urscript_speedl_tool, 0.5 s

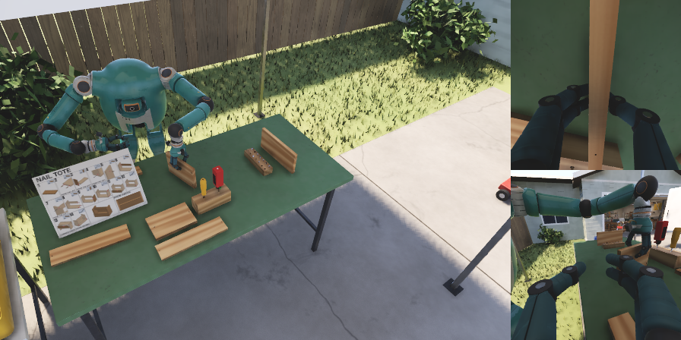R -632 1174 1445, 95 1 31, 31 0 -95, 28, tips 0 -23 146, 12 22 147, -12 22 147. L -337 1256 1358, 0 100 1, 65 -1 76, 11, tips 0 17 145, 12 -12 147, -12 -12 147. Base. Camera 1359, 3 68 73, 100 -5 0

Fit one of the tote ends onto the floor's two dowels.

speedl(in_tool([0.000, 0.000, 0.000, 0.00, 0.00, 0.00]), a=5) # right
rq_move(198) # right
set_thumb([0.000, 0.000, 0.000]) # right
set_index([0.000, 0.000, 0.000]) # right
set_middle([0.000, 0.000, 0.000]) # right
speedl(in_tool([0.009, 0.006, -0.047, 0.00, 0.00, 0.00]), a=5) # left
rq_move(255) # left
set_thumb([0.000, 0.000, 0.000]) # left
set_index([0.000, 0.001, -0.002]) # left
set_middle([0.000, 0.000, 0.000]) # left
set_base([0.000, 0.000, 0.000])
